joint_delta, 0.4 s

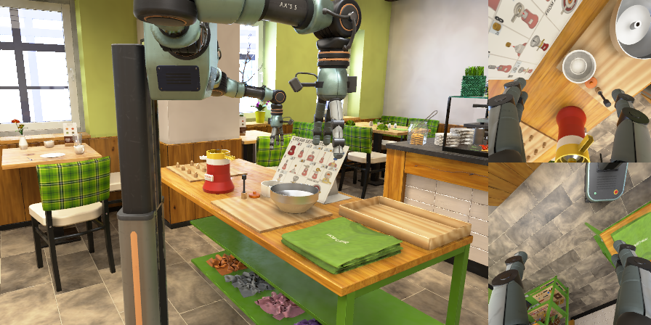R joints -3 93 119 91 -86 -61, 388 -428 442, 0 0 -100, 0 100 0, 126, tips 0 -75 146, 12 74 147, -12 74 147. L joints -2 67 71 69 -81 51, 379 657 260, 0 0 -100, -36 -93 0, 126, tips 0 75 145, 12 -73 147, -12 -74 147. Torso joints 932. Base. Camera 215 -1165 562, 0 98 -21, 100 0 0

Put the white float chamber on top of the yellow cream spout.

R519468501482466501500 L499501500502502500500t500500501i500500500m500500500 B500500500
